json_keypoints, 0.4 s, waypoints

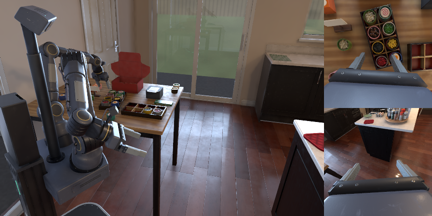R 93 -513 278, 74 -46 -50, -53 -85 0, 110. L 526 375 158, 32 12 -94, 35 -94 0, 76. Base. Camera -372 -1055 758, 66 62 -43, 69 -73 2
{"right": {"points": [4.8, -457.7, 337.2, 127.6, -457.5, 277.6, 58.9, -567.9, 277.5]}, "left": {"points": [487.7, 359.9, 270.5, 543.1, 329.7, 157.6, 509.2, 419.8, 157.9]}, "base": [0.0, 0.0, 0.000]}

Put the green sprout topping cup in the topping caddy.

{"right": {"points": [5.0, -457.7, 337.1, 127.8, -457.5, 277.6, 59.2, -567.9, 277.5]}, "left": {"points": [487.4, 359.8, 270.6, 542.8, 329.7, 157.8, 508.9, 419.8, 158.1]}, "base": [11.8, -20.4, 0.086]}
